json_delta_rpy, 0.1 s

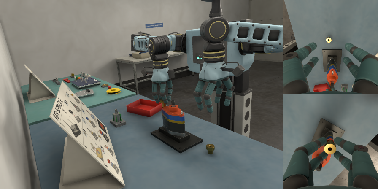R 470 17 1016, 0 0 -100, -93 -36 0, 14, tips 18 -16 131, 19 15 131, -19 15 131, -19 -15 131. L 494 266 1056, 0 0 -100, 99 -13 0, 59, tips 18 38 131, 19 -38 131, -19 -38 131, -19 38 131. Base. Camera 1025 598 1297, -58 -76 -30, -77 63 -11

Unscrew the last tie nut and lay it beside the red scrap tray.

{"right": {"rotation": {"roll": 0.0, "pitch": 0.0, "yaw": -12.8}, "thumb": {"thumb_x": 0.2, "thumb_y": 1.8, "thumb_z": -1.1}, "middle": {"middle_x": 0.0, "middle_y": -1.4, "middle_z": -0.4}}}
